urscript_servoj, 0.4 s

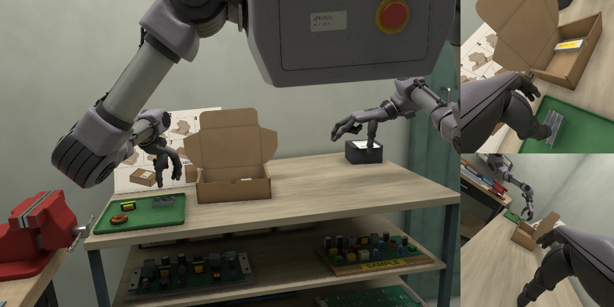R joints 11 23 106 83 -89 -60, 459 -191 998, 6 41 -91, 14 90 41, 96, tips 15 -12 123, 26 106 124, 5 106 126, -11 40 66, -27 38 60. L joints -11 43 115 47 -62 -14, 426 399 937, 1 7 -100, -88 48 3, 61, tips 15 -9 125, 24 -85 126, 5 -85 125, -11 -40 66, -27 -38 59. Torso joints 556. Base. Camera -587 179 1268, 97 2 -25, 0 -100 -8
servoj([0.1906, 0.4027, 1.8458, 1.4451, -1.5612, -1.0540]) # right
rq_move(0) # right
set_thumb([0.015, -0.012, 0.123]) # right
set_index([0.026, 0.106, 0.124]) # right
set_middle([0.005, 0.106, 0.126]) # right
set_ring([-0.011, 0.040, 0.066]) # right
set_little([-0.027, 0.038, 0.060]) # right
servoj([-0.1994, 0.7469, 2.0008, 0.8127, -1.0740, -0.2484]) # left
rq_move(94) # left
set_thumb([0.015, -0.009, 0.125]) # left
set_index([0.024, -0.085, 0.126]) # left
set_middle([0.005, -0.085, 0.125]) # left
set_ring([-0.011, -0.040, 0.066]) # left
set_little([-0.027, -0.038, 0.059]) # left
set_torso([0.556])
set_base([0.000, 0.000, 0.0000])

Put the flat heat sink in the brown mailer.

servoj([0.1901, 0.3975, 1.8467, 1.4408, -1.5618, -1.0539]) # right
set_thumb([0.016, -0.012, 0.123]) # right
set_ring([-0.011, 0.040, 0.067]) # right
set_little([-0.027, 0.037, 0.060]) # right
servoj([-0.2052, 0.4302, 1.9805, 0.1661, -1.1352, 0.2298]) # left
rq_move(92) # left
set_index([0.023, -0.085, 0.126]) # left
set_ring([-0.011, -0.040, 0.065]) # left
set_base([0.000, 0.000, 0.0001])
